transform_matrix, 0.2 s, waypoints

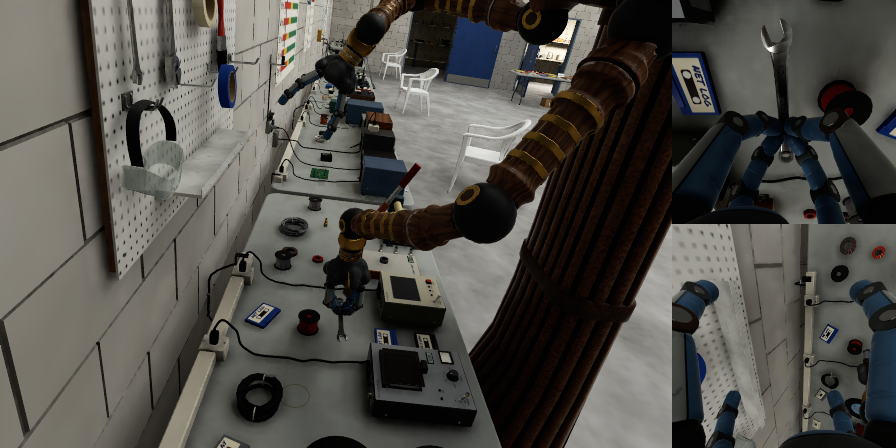R 700 -192 1309, 51 1 -86, -58 74 -34, 195, tips 0 -107 179, 107 0 179, 0 107 179, -108 0 179. L 542 66 819, 0 -7 -100, 71 70 -5, 6, tips 0 13 175, 14 -2 175, 2 -13 175, -13 4 175. Camera 631 1132 1588, -4 -90 -43, -99 -2 12
right matrix: -0.635 -0.580 0.510 0.700 -0.672 0.741 0.006 -0.192 -0.381 -0.339 -0.860 1.309; gripper: 0.195; thumb: 0.000 -0.107 0.179; index: 0.107 0.000 0.179; middle: 0.000 0.107 0.179; ring: -0.108 0.000 0.179
left matrix: -0.705 0.710 0.001 0.542 0.708 0.703 -0.070 0.066 -0.051 -0.049 -0.998 0.819; gripper: 0.006; thumb: 0.000 0.013 0.175; index: 0.014 -0.002 0.175; middle: 0.002 -0.013 0.175; ring: -0.013 0.004 0.175

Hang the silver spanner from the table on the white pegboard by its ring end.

right matrix: -0.638 -0.581 0.506 0.700 -0.671 0.741 0.005 -0.192 -0.378 -0.337 -0.862 1.309; thumb: 0.000 -0.108 0.179; ring: -0.109 0.000 0.179
left matrix: -0.773 0.635 0.004 0.559 0.614 0.749 -0.247 0.070 -0.160 -0.189 -0.969 0.862; gripper: 0.000; thumb: 0.000 -0.001 0.166; index: -0.010 0.000 0.159; middle: 0.000 0.010 0.159; ring: 0.011 0.000 0.159
